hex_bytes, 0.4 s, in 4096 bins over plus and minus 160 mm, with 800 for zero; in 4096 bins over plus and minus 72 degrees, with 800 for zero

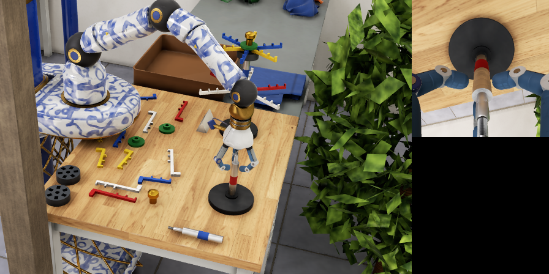R 157 1006 1382, 0 100 0, 89 0 46, 32, tips 0 -24 132, 20 12 133, -21 12 132. Base. Camera 1132, 4 55 84, 100 -7 0

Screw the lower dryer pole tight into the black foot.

80C80A804800806289C74800800800800800800800800800800800800
